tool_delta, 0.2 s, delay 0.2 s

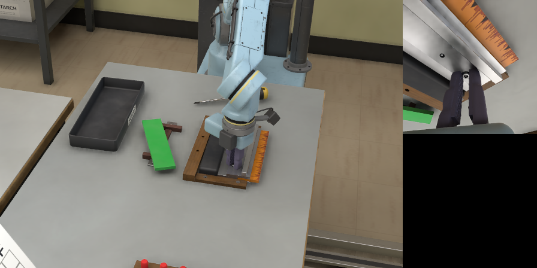R 96 872 1144, -1 100 0, 74 0 -68, 9. Camera 903, 1 57 82, 100 -3 0

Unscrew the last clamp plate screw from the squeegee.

R503498500499500394499
